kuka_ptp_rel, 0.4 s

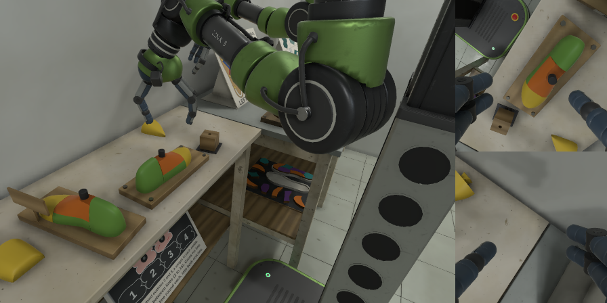R joints 12 17 82 37 -109 31, 619 -231 1023, 47 19 -86, 68 -71 21, 70, tips 0 -44 146, 12 43 147, -12 43 147. L joints -19 -18 126 -26 -85 -129, 368 160 1028, -7 -7 -99, 82 56 -10, 76, tips 0 47 146, 12 -46 147, -12 -46 147. Torso joints 816. Base. Camera -56 574 1312, 45 -71 -54, -83 -56 5

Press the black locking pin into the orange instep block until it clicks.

R: PTP_REL {A1 0.00, A2 -0.05, A3 0.10, A4 0.01, A5 -0.03, A6 0.02}
R: GRIP(70.2)
L: PTP_REL {A1 -0.08, A2 -0.31, A3 0.61, A4 -0.03, A5 -0.29, A6 -0.06}
L: GRIP(79.4)
